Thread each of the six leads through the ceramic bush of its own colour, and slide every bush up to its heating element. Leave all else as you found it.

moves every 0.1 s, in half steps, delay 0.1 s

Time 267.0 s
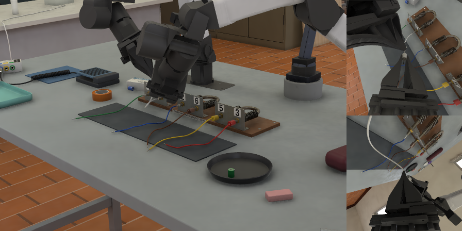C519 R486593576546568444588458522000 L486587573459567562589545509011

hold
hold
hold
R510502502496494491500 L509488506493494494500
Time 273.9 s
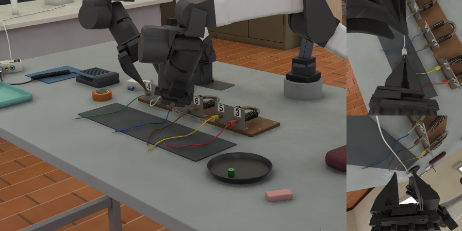C519 R486593572541578453591463518040 L490591561466578552594534510001

R487484532547540532500 L476418485483530576500
R488492530547538530500 L475422485483532576500
R489504533550536526500 L476432485483532574500
R489508534552538527500 L478440485481532572500
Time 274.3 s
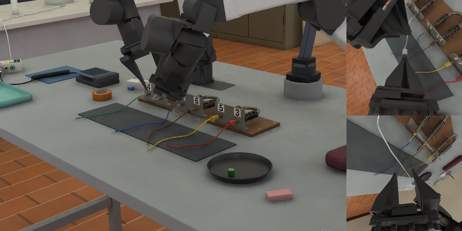C519 R485594575525590466596472497040 L488585560453570553582558496001

R489510536554538527500 L482444486482532570500
R490514539558540528500 L484442487483528566500
R491514543558540528500 L484438487484526560500
R491508543552538527500 L488440487488520549500
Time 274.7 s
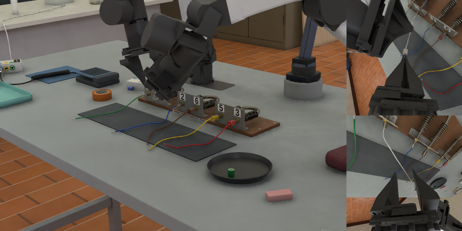C519 R485595578511598483597485478040 L486584560445562556566573483001

R492504539546532524500
R492500529535524519500
L498452487
hold
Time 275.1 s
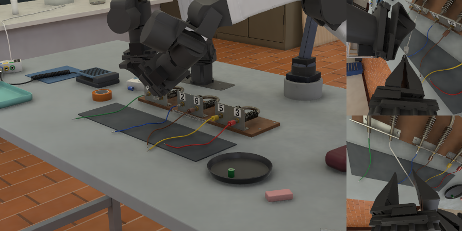C519 R484596582501600498594498466040 L485583560443559558558578478001

hold
L499456485496500518500
hold
hold
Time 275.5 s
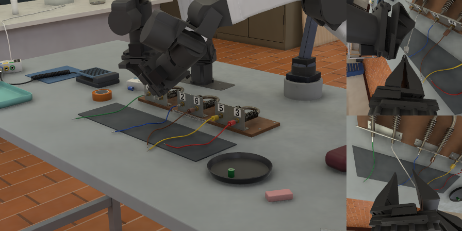C519 R484595583500600501593500464040 L485583560443558558557579478001

L501454486
hold
hold
hold
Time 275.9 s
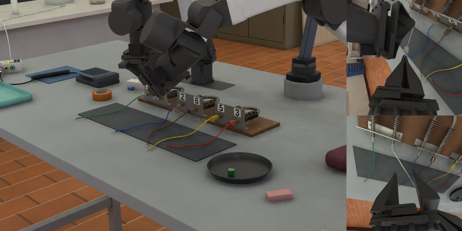C519 R484595583500600501593500464040 L485583560442558557557579478001

hold
hold
hold
hold
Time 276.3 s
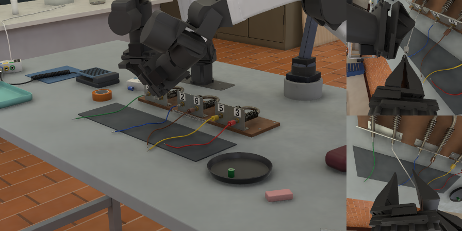C519 R484595583500600501593500464040 L485583560442558557557579478001

hold
hold
hold
hold
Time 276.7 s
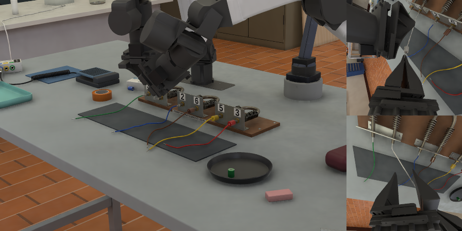C519 R484595583500600501593500464040 L485583560442558557557579478001

hold
hold
R493492517 L509466496488498508500
R486486530504498501500 L516472501479496502500
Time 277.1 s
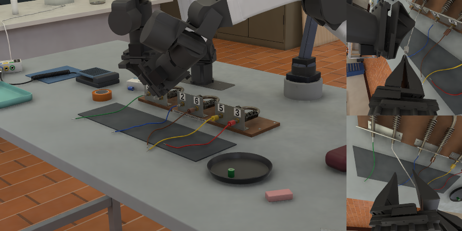C519 R484595583500600501593500464040 L485583560442558557557579478001

R483482535 L516468501467490502500
R483482535 L514460501458488504500
L511452494456486505500
L510452492458486508500
